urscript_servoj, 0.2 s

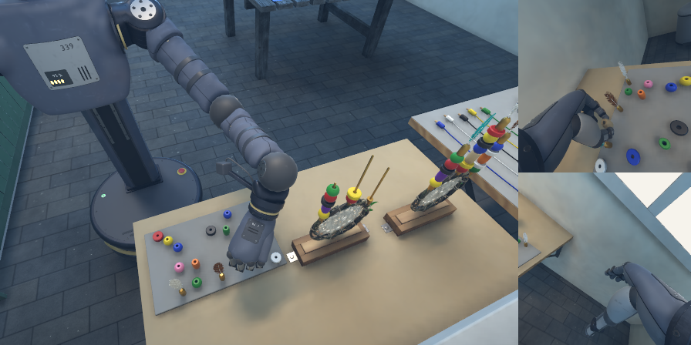R joints 99 51 -67 108 -107 95 -127, 540 -220 1035, 0 0 -100, 100 0 0, 96, tips 15 -12 123, 21 106 124, 4 106 125, -13 107 122, -28 104 102. L joints 58 23 -21 56 60 -84 -40, 686 244 792, -6 -6 -100, -68 74 0, 5, tips 15 -31 124, 16 -59 126, 7 -43 69, -10 -40 61, -21 -39 55. Torso joints 550. Base. Camera 907 179 1362, -57 27 -77, 41 91 2
servoj([1.7213, 0.8922, -1.1772, 1.8909, -1.8602, 1.6609, -2.2170]) # right
rq_move(0) # right
set_thumb([0.015, -0.012, 0.123]) # right
set_index([0.021, 0.106, 0.124]) # right
set_middle([0.004, 0.106, 0.125]) # right
set_ring([-0.013, 0.107, 0.122]) # right
set_little([-0.028, 0.104, 0.102]) # right
servoj([1.0083, 0.4023, -0.3590, 0.9740, 1.0428, -1.4623, -0.6920]) # left
rq_move(241) # left
set_thumb([0.015, -0.031, 0.124]) # left
set_index([0.016, -0.059, 0.126]) # left
set_middle([0.007, -0.043, 0.069]) # left
set_ring([-0.010, -0.040, 0.061]) # left
set_little([-0.021, -0.039, 0.055]) # left
set_torso([0.550])
set_base([0.000, 0.000, 0.0000])

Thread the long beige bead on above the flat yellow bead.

servoj([1.0036, 0.4355, -0.3433, 1.0862, 1.0042, -1.4886, -0.5283]) # left
rq_move(255) # left
set_thumb([0.016, -0.039, 0.122]) # left
set_index([0.017, -0.051, 0.123]) # left
set_middle([0.007, -0.043, 0.066]) # left
set_ring([-0.010, -0.040, 0.058]) # left
set_little([-0.021, -0.039, 0.053]) # left
set_base([0.000, 0.000, 0.0004])
